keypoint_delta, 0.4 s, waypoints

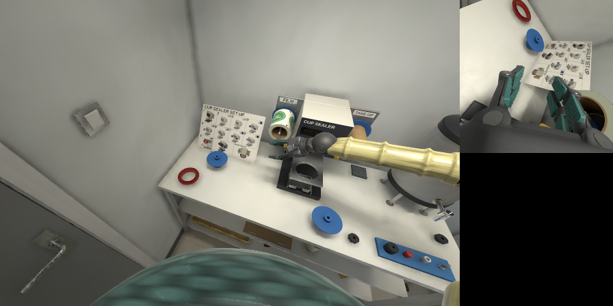R 219 584 588, -60 63 48, 10 -54 83, 56. Base. Camera 841, 0 72 70, 100 0 0

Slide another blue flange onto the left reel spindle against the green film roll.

R379544553478483485507514495 B500500500
